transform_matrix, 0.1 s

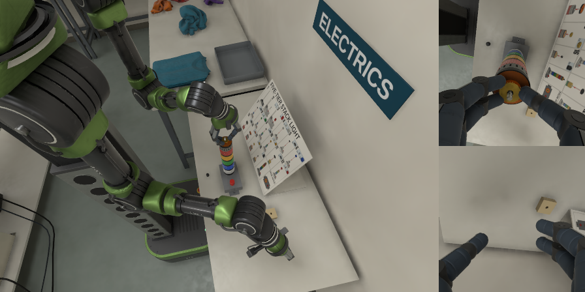R 445 -384 170, 30 17 -94, -36 93 5, 56, tips 0 -37 145, 12 37 147, -12 36 147. L 350 -38 279, -5 0 -100, 99 13 -5, 15, tips 0 17 144, 12 -16 146, -12 -16 146. Base. Camera 301 -519 947, 3 56 -83, 98 -19 -9
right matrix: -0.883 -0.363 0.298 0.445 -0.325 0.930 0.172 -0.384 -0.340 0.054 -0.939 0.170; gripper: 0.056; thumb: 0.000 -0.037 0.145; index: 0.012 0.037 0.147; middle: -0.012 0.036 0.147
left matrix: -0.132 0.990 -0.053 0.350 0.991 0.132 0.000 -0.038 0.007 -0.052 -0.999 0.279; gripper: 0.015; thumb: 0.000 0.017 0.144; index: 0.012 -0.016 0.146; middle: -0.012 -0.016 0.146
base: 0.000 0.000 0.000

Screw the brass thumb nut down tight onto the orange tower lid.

right matrix: -0.882 -0.363 0.299 0.444 -0.325 0.930 0.171 -0.384 -0.340 0.054 -0.939 0.171; gripper: 0.057; index: 0.012 0.036 0.147
left matrix: 0.366 0.930 -0.047 0.349 0.931 -0.365 0.017 -0.038 -0.001 -0.050 -0.999 0.277; gripper: 0.000; thumb: 0.000 -0.004 0.135; index: 0.012 0.000 0.140; middle: -0.012 0.001 0.140
